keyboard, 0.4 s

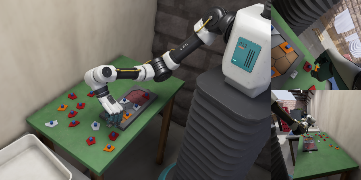R -74 798 721, -12 96 -25, 88 -1 -48, 11, tips 15 28 124, 15 65 126, 6 43 74, -10 40 66, -21 39 60. Base. Camera 1726, 2 64 77, 100 -3 0

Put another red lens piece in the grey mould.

> d5 f12 s15 i2 e2
